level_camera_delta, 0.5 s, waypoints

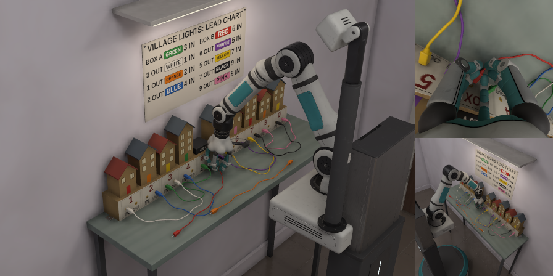R 58 1336 2076, -7 100 6, -85 -3 -52, 17, tips 0 -17 147, 15 -5 146, 9 13 147, -9 14 147, -15 -7 147. Base. Camera 2229, 1 50 86, 100 -1 0

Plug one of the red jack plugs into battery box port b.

R500488501500500500498t500500500i500500500m500500500r496479492l508521492 B500500500
